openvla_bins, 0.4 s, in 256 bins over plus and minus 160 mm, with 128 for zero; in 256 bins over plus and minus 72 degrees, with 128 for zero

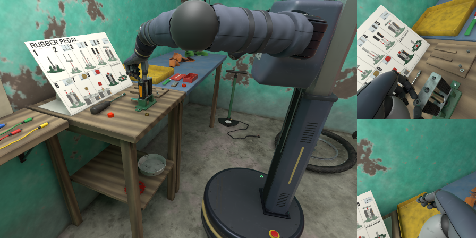R -9 -475 1086, -76 65 -5, -47 -49 73, 96, tips 15 -12 123, 21 106 124, 4 106 125, -13 107 122, -28 104 102. L -157 -151 843, -3 88 47, 65 38 -66, 6, tips 17 -32 107, 18 -61 108, 6 -44 64, -10 -42 58, -22 -41 52. Base. Camera 1190, 3 -88 -48

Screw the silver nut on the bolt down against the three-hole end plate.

128 128 128 128 128 128 255 128 128 128 128 128 128 128 128 128 128 128 128 128 128 128 129 129 126 130 69 96 15 128 128 128 128 127 128 128 128 133 128 130 132 128 130 132 128 128 128
